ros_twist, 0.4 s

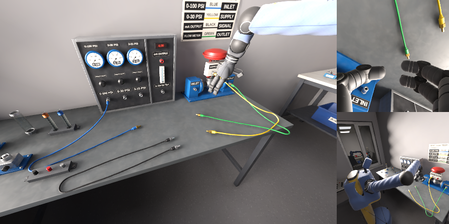R 813 -321 173, 15 17 -97, -75 66 0, 26, tips 0 -25 158, 15 24 160, -15 24 160. Base. Head -3 36. Camera 143 -11 522, 81 -4 -59, -5 -100 0

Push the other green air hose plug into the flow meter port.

twist: {linear: {x: -0.049, y: 0.115, z: -0.130}, angular: {x: -0.01, y: -0.01, z: 0.66}}
gripper: {position: 0.026}
thumb: {thumb_x: 0.000, thumb_y: 0.000, thumb_z: 0.000}
index: {index_x: 0.000, index_y: 0.000, index_z: 0.000}
middle: {middle_x: 0.000, middle_y: 0.000, middle_z: 0.000}
cmd_vel: {linear: {x: 0.000, y: 0.000}, angular: {z: 0.000}}
head: {pan: 0.00, tilt: 0.00}
